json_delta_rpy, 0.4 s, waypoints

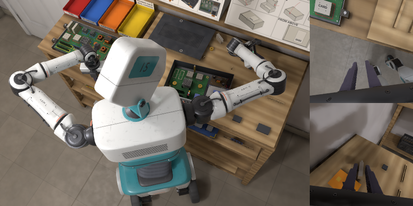R 343 -666 60, -14 -69 -71, -98 20 0, 25. L 421 169 107, -1 0 -100, -25 -97 0, 26. Base. Camera -433 -78 1448, 45 1 -89, -18 -98 -10

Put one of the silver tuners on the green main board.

{"right": {"position": {"x": -1.9, "y": -9.8, "z": -18.0}, "rotation": {"roll": -0.3, "pitch": 0.3, "yaw": 0.6}}, "left": {"position": {"x": -0.6, "y": 0.8, "z": 0.8}}}
